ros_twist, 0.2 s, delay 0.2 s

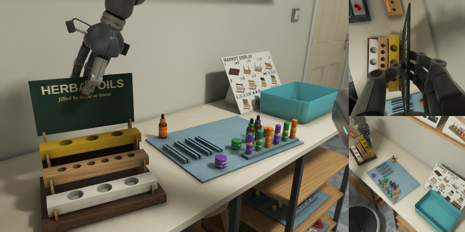R 776 1 286, 41 18 -89, 67 -73 16, 0, tips 0 -13 175, 30 9 177, 0 8 177, -30 7 176. Base. Camera 297 629 475, 32 -89 -34, -94 -34 0

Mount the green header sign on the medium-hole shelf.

twist: {linear: {x: 0.000, y: 0.000, z: -0.024}, angular: {x: 0.00, y: 0.00, z: 0.00}}
gripper: {position: 0.000}
thumb: {thumb_x: 0.000, thumb_y: 0.000, thumb_z: 0.000}
index: {index_x: 0.000, index_y: 0.000, index_z: 0.000}
middle: {middle_x: 0.000, middle_y: 0.000, middle_z: 0.000}
ring: {ring_x: 0.000, ring_y: 0.000, ring_z: 0.000}
cmd_vel: {linear: {x: 0.000, y: 0.000}, angular: {z: 0.00}}
